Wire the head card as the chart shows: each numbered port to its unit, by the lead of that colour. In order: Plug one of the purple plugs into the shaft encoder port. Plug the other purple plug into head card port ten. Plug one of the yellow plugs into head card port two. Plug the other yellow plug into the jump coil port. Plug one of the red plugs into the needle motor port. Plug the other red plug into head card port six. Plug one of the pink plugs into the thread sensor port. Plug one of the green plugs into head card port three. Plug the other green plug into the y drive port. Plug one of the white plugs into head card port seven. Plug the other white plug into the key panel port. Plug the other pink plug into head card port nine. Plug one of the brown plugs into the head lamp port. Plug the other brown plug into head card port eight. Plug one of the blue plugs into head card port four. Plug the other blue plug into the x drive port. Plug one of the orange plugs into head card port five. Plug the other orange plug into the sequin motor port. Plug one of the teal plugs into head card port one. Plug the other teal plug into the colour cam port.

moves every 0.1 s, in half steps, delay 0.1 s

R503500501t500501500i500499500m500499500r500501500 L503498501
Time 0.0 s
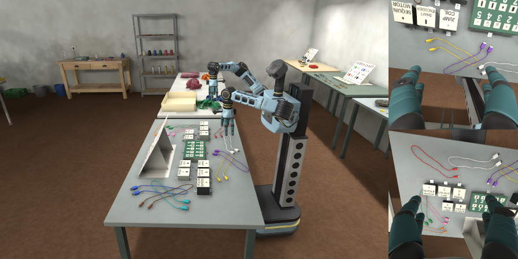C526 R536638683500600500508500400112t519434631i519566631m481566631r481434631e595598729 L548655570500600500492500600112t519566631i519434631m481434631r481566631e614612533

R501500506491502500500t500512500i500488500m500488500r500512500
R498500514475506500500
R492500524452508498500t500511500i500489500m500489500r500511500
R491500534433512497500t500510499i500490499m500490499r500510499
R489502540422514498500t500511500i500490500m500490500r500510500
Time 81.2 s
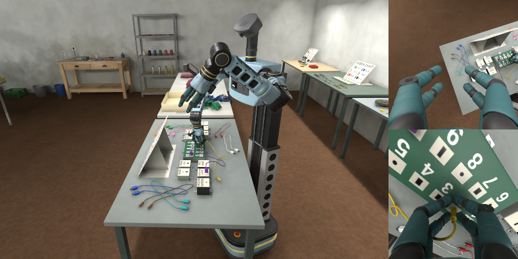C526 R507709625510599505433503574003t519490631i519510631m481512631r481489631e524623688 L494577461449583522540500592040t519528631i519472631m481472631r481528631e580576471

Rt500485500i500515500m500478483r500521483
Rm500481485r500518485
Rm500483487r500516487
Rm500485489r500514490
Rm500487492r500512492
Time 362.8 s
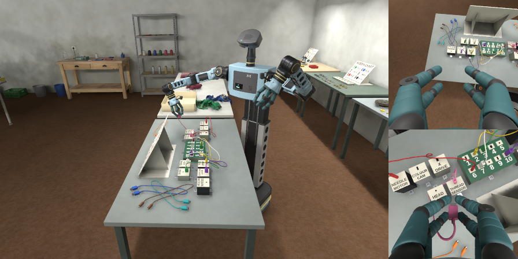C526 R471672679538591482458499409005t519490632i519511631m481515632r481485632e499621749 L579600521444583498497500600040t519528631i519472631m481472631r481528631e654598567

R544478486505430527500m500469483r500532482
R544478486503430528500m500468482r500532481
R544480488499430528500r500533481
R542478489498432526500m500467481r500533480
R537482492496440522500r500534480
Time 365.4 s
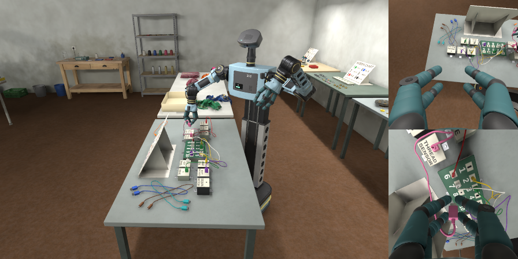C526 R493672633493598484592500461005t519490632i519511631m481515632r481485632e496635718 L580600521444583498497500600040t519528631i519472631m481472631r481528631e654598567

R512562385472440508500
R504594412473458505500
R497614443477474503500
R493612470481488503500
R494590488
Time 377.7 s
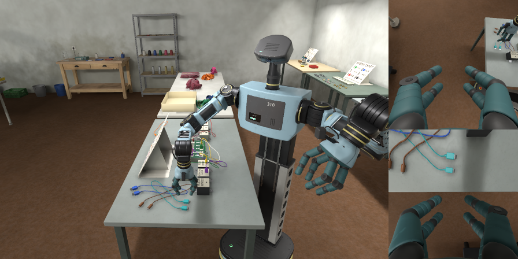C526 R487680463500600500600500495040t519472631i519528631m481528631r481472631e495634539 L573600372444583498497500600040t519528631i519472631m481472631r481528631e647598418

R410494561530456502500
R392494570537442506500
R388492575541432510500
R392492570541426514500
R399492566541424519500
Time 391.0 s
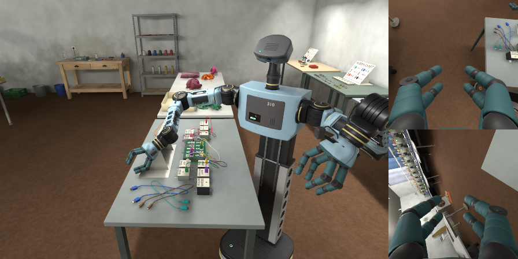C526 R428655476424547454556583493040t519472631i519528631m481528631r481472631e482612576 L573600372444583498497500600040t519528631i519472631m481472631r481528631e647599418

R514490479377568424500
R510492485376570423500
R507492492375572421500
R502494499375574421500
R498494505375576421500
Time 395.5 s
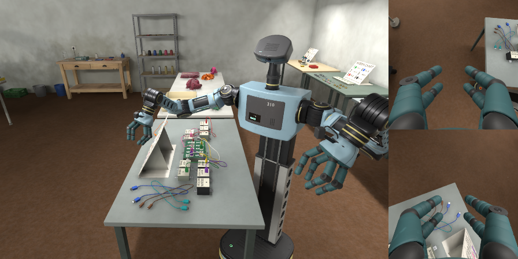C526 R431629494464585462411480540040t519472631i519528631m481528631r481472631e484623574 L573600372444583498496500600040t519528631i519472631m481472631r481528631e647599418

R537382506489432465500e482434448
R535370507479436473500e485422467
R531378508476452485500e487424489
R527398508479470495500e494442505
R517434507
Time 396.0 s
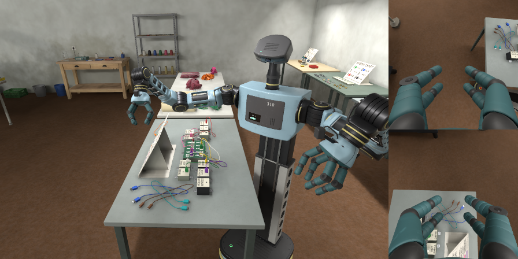C526 R439606495501585447400501499040t519472631i519528631m481528631r481472631e480609566 L573600372444583498496500600040t519528631i519472631m481472631r481528631e647599418

R511466503492496502500
hold
hold
hold
hold
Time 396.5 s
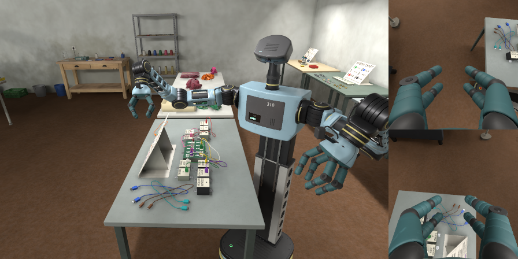C526 R441600495502583444400500496040t519472631i519528631m481528631r481472631e480605567 L573600372444583498497500600040t519528631i519472631m481472631r481528631e646599418

B500500498
B501498490
B503496479
B505493468
B507491458
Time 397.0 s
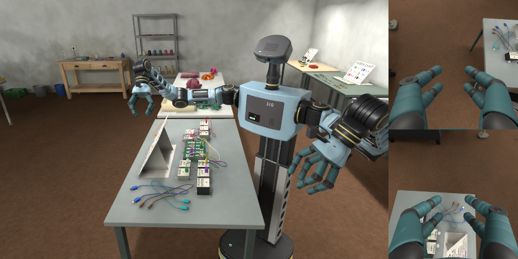C526 R439599501499583444400499500040t519472631i519528631m481528631r481472631e480605571 L566600373444583501500500600040t519528631i519472631m481472631r481528631e642599417

B508488448
B509487439
B510485432
B511484426
B511483421
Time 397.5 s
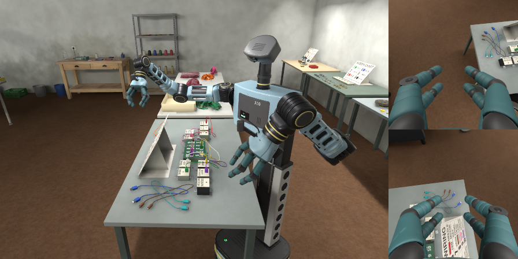C526 R426600538488583445402500521040t519472631i519528631m481528631r481472631e481605595 L524600386446583512521500598040t519528631i519472631m481472631r481528631e611599413

B511482418
B512481416
B512481417
B512482418
B511483421
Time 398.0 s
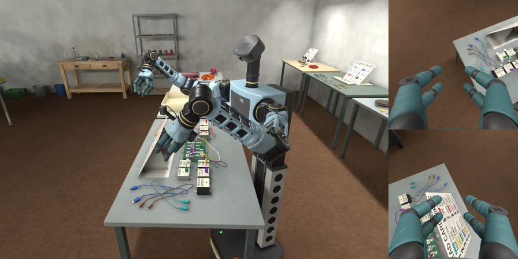C526 R422600593473582451412500548040t519472631i519528631m481528631r481472631e492605631 L472600419452583527549500587040t519528631i519472631m481472631r481528631e564599419

B510484426
B509485432
B509487440
B508489448
B506491458
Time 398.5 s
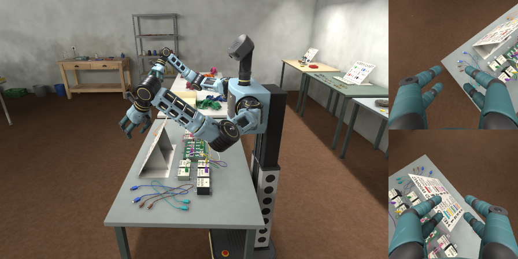C526 R433600638461582459427500568040t519472631i519528631m481528631r481472631e510605659 L438599457460583538569500573040t519528631i519472631m481472631r481528631e526599435

R503498496 B505493468
B503496480
B502498491
hold
hold
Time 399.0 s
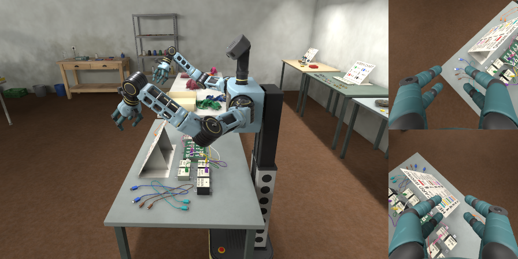C526 R438600653458582462433500574040t519472631i519528631m481528631r481472631e519605668 L429599472463583541574500567040t519528631i519472631m481472631r481528631e512599445

hold
hold
hold
hold
hold
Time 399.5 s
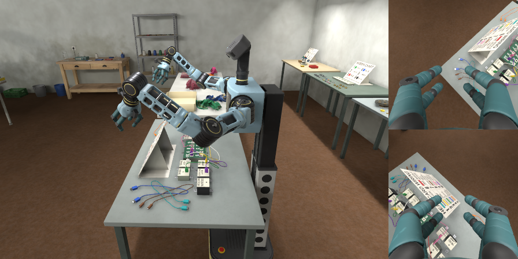C526 R438600652458582462433500574040t519472631i519528631m481528631r481472631e519605668 L429600471463583541574500567040t519528631i519472631m481472631r481528631e511599445

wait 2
L503500501500498500500
L504504503503494496500
L505508506504488491500
L506514512505480484500
L508520516507472478500
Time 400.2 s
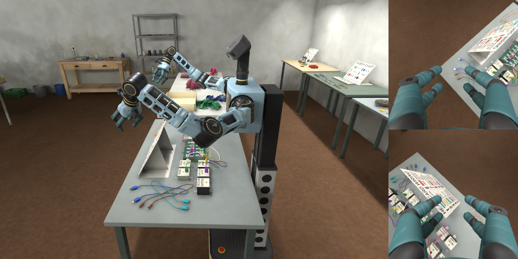C526 R438600652458582462433500574040t519472631i519528631m481528631r481472631e519605668 L429600472463583541572498569040t519528631i519472631m481472631r481528631e512599444

L509528522508462473500e495496503
L513536525510452468500e498498501
L515542528511444460500e501500502
L520550530511436456500e497502504
L521556532510428454500e495500503
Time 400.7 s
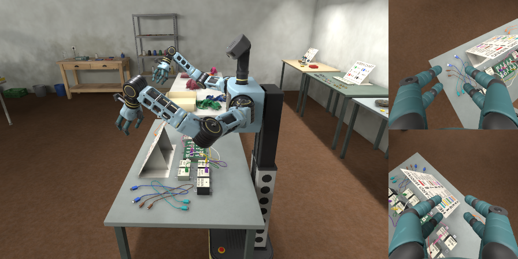C526 R438600652458582462433500574040t519472631i519528631m481528631r481472631e519605668 L431606476469588537549481585040t519528631i519472631m481472631r481528631e512599444

L527562534508418451500e499500503
L532570535507410449500e498502501
L538576534505404445500e499504503
L543580534503398444500e496506502
Re499500498 L546582532498392445500e496504505
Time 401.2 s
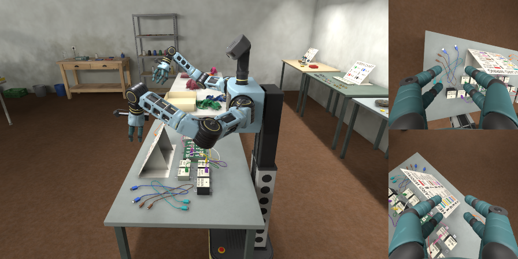C526 R438600652458582462433500574040t519472631i519528631m481528631r481472631e519605668 L436620483482594528486469594040t519528631i519472631m481472631r481528631e512600444

L552586531494388445500e495504503
Re500498500 L560590528488384447500e498504501
L565590525485382449500e497506499
L570588522479380450500e498504501
L575586517475380452500e496504502
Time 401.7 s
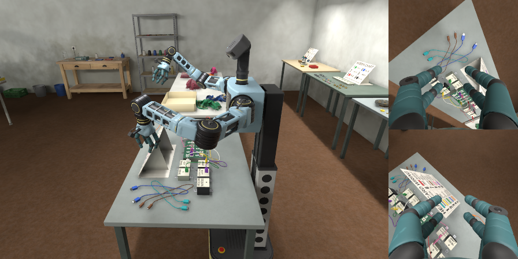C526 R438600652458583462433500574040t519472631i519528631m481528631r481472631e519605668 L447638489501598517415492553040t519528631i519472631m481472631r481528631e512601444

L579582513470382455500e498504501
L582580509465386459500e498506501
L582574507461390464500e498506501
L583568504458396468500e498506501
L582562502457402470500e498506501
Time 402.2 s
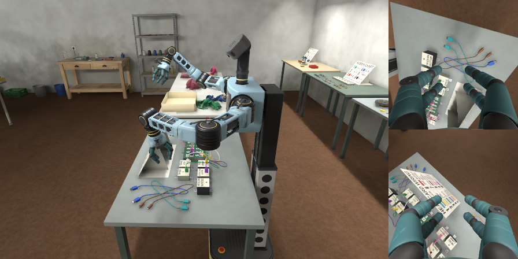C526 R438600652458582462433500574040t519472631i519528631m481528631r481472631e519605668 L462655492522597506407523472040t519528631i519472631m481472631r481528631e513601443

L579556499457408473500e498504501
L576548499458416477500e498502501
L570542495458424479500e498500501
L565536495461434482500
L556530495466444486500
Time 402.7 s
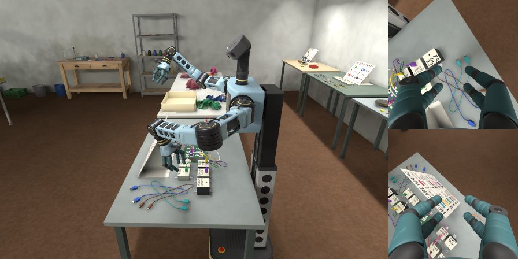C526 R438600652458582462433500574040t519472631i519528631m481528631r481472631e519605668 L478667492539592497449519416040t519528631i519472631m481472631r481528631e513602443

L550524496469452489500
L541518497475462491500
L530512498481472494500
L519506497488482495500
L511502499
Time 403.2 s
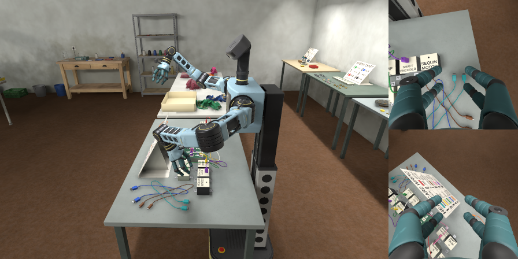C526 R438600652458582462433500574040t519472631i519528631m481528631r481472631e519605668 L488672491548587493481502402040t519528631i519472631m481472631r481528631e514603443

hold
hold
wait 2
Le496492502
hold
hold
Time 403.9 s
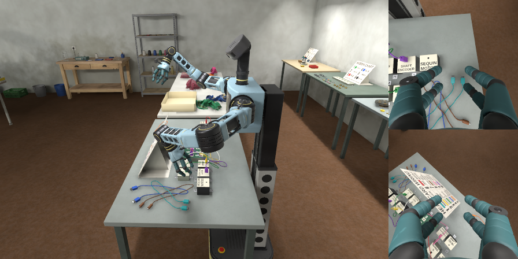C526 R438600652458582462433500574040t519472631i519528631m481528631r481472631e519605668 L489672491550586492485500401040t519528631i519472631m481472631r481528631e514603443

hold
L502500499
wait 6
L504522498t500497499i500505499m500504499r500497500
L504548498t500488497i500518495m500517496r500483496
L502582499t500495499i500507498m500506499r500494499
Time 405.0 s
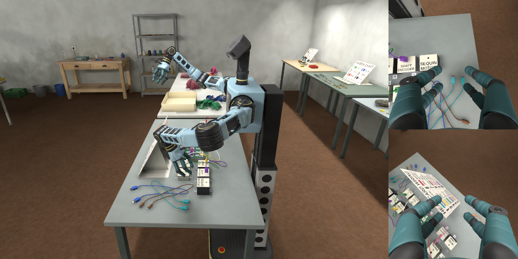C526 R438600652458582462433500574040t519472631i519528631m481528631r481472631e519605668 L489673491550586492485500401040t519528631i519472631m481473631r481528631e514603443

L502604499t500487497i500520494m500519494r500480494
L502620499t500504502i500493502m500494502r500506502
L502622499r500507502
L504608498t500507502
L504588498500500504500
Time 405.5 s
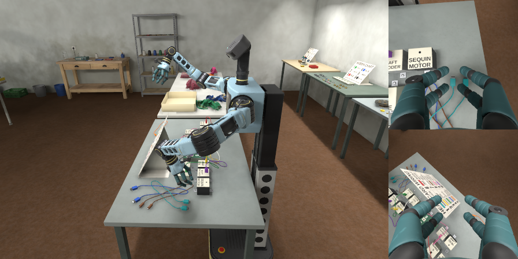C526 R438600652458583462433500574040t519472631i519528631m481528631r481472631e519605668 L489693491551586492485500401024t519521631i519482630m481482630r481518630e510610447

L502554499
L503528501
hold
hold
hold
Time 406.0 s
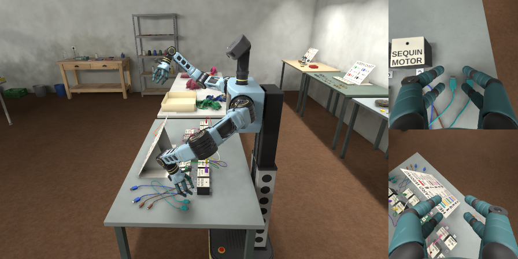C526 R438600652458582462433500574040t519472631i519528631m481528631r481472631e519605668 L489705491550587492485500401032t519524631i519476631m481476631r481524631e508615450

hold
L500520500500504500500
L500542500
L500562500500506500500
L500566500
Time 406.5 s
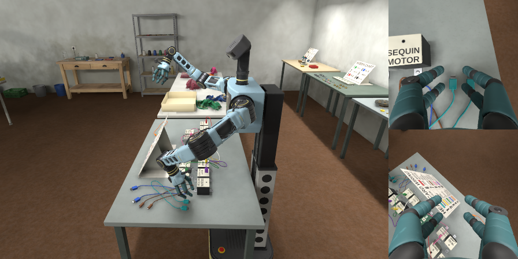C526 R438600652458582462433500574040t519472631i519528631m481528631r481472631e519605668 L489709491549587491483500401032t519524631i519476631m481476631r481524631e507617451

L500556500
L503544501
L503528501e492510515
L502518499
hold
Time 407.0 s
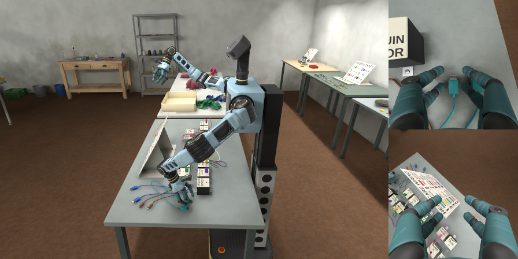C526 R438600652458582462433500574040t519472631i519528631m481528631r481472631e519605668 L489719491549586491482500402032t519524631i519476631m481476631r481524631e506622456

L502504499t500495500i500504500m500505500r500496500
hold
Lt500495500i500504500r500496500
Lt500495500i500504500m500505500r500496500
Lt500495500i500504500m500505500r500496500
